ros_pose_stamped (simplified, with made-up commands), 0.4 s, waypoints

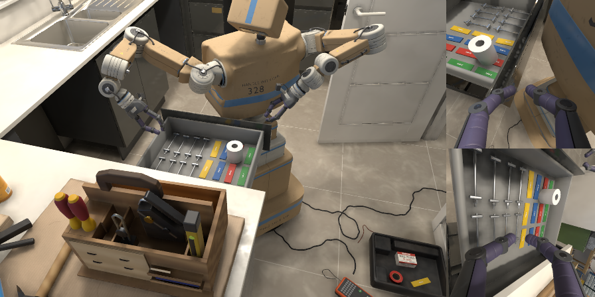R 115 -508 941, 43 48 -77, 49 58 64, 14, tips 0 -15 146, 0 15 147. L 210 -69 885, -28 -64 -72, -92 40 0, 14, tips 0 16 146, 0 -15 147. Camera 1066 -712 1738, -64 32 -70, 48 88 -4
right_pose: {position: {x: 0.1149, y: -0.5085, z: 0.9413}, orientation: {x: 0.326, y: 0.881, z: 0.318, w: 0.126}}
right_gripper: {position: 0.0136}
right_thumb: {thumb_x: 0.0000, thumb_y: -0.0154, thumb_z: 0.1461}
right_index: {index_x: 0.0000, index_y: 0.0147, index_z: 0.1468}
left_pose: {position: {x: 0.2103, y: -0.0690, z: 0.8848}, orientation: {x: 0.508, y: -0.775, z: 0.207, w: 0.315}}
left_gripper: {position: 0.0143}
left_thumb: {thumb_x: 0.0000, thumb_y: 0.0158, thumb_z: 0.1460}
left_index: {index_x: 0.0000, index_y: -0.0152, index_z: 0.1467}

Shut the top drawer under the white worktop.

right_pose: {position: {x: 0.0837, y: -0.5339, z: 0.9255}, orientation: {x: 0.369, y: 0.886, z: 0.249, w: 0.126}}
right_gripper: {position: 0.0138}
right_thumb: {thumb_x: 0.0000, thumb_y: -0.0153, thumb_z: 0.1461}
right_index: {index_x: 0.0000, index_y: 0.0150, index_z: 0.1471}
left_pose: {position: {x: 0.2343, y: -0.0953, z: 0.8730}, orientation: {x: 0.516, y: -0.767, z: 0.215, w: 0.315}}
left_gripper: {position: 0.0140}
left_thumb: {thumb_x: 0.0000, thumb_y: 0.0157, thumb_z: 0.1460}
